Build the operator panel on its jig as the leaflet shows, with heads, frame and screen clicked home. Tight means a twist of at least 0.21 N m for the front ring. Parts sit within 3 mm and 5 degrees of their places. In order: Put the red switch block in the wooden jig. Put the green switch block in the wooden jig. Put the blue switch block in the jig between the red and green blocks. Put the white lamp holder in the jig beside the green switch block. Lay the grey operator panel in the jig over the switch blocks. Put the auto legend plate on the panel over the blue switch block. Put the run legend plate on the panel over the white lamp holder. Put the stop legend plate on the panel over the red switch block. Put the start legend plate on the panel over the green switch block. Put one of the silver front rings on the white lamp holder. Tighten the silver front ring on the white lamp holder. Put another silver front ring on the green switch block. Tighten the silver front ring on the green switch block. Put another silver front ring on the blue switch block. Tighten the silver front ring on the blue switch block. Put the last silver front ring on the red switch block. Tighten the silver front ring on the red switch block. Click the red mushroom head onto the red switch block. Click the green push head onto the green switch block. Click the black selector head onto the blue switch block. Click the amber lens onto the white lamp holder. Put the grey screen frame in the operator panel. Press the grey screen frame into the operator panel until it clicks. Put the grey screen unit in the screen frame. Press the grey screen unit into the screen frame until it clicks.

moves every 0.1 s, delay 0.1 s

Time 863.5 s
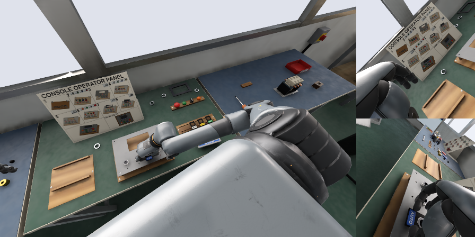C558 R460662296497600500403497476015t517524608i526567610m506545564r486543556e572595314 L366606258500600500512500401085t517504623i528402625m506402624r487459567e408590161 E467557

hold
R500501500499500500500
R500503500498499499500
R500504500
R500503500
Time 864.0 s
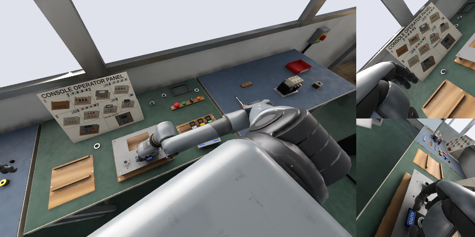C558 R460663296498600498403498475015t517524608i526567610m506545564r486543556e571595315 L366606258500600500512500401085t517504623i528402625m506402624r487459567e408590162 E467557

R500502500
R500502500
hold
hold
